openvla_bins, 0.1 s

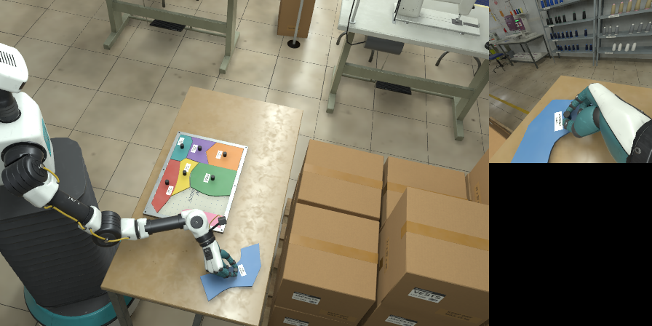R -35 374 1606, 65 52 55, -9 78 -62, 4, tips 15 32 124, 16 58 125, 7 44 68, -9 40 61, -20 38 55. Base. Camera 1517, 8 -62 -78

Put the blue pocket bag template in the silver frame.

129 121 120 128 126 125 0 128 128 128 128 128 128 128 128 128 128 128 128 128 128 128 128 128 128
